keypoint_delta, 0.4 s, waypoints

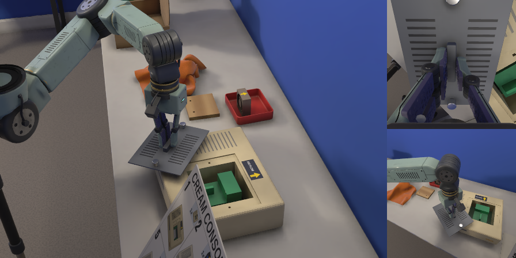R -90 802 1038, 0 100 0, 92 0 -39, 11. Camera 1706, -2 60 80, 100 4 0

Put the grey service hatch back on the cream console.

R579495421502500486497500513
